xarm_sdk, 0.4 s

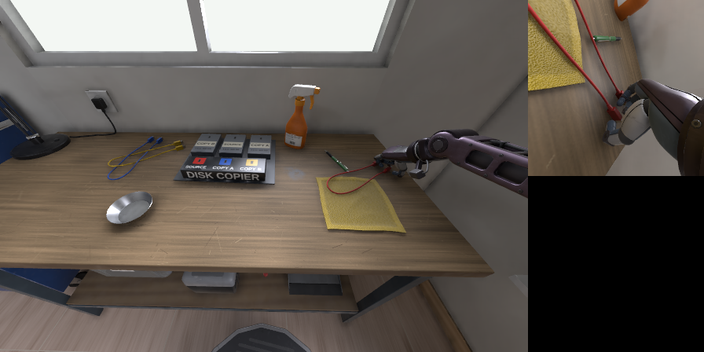R 645 -304 7, 22 -25 -94, 75 66 0, 18, tips 14 18 91, 14 60 91, 6 36 62, -8 34 55, -18 33 50. Base. Head 11 42. Camera 133 13 389, 72 14 -67, 19 -98 0
arm.set_servo_cartesian([645.5, -303.8, 6.9, -179.9, 19.8, 131.7])
arm.set_gripper_position(186)
arm.move_thumb(13.7, 18.1, 90.5)
arm.move_index(14.0, 60.5, 91.2)
arm.move_middle(5.8, 36.2, 62.3)
arm.move_ring(-8.3, 33.8, 55.0)
arm.move_little(-17.8, 33.3, 49.5)
base.move(0.0, 0.0, 0.0)
head.move(10.9, 42.4)

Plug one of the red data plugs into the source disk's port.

arm.set_servo_cartesian([646.4, -304.7, 7.0, -179.9, 19.8, 131.7])
arm.set_gripper_position(92)
arm.move_thumb(14.8, 23.6, 90.6)
arm.move_index(14.7, 52.8, 91.2)
arm.move_middle(4.7, 36.2, 62.3)
arm.move_ring(-8.5, 34.0, 55.4)
arm.move_little(-17.6, 33.4, 49.5)
base.move(-0.2, 0.0, 0.0)
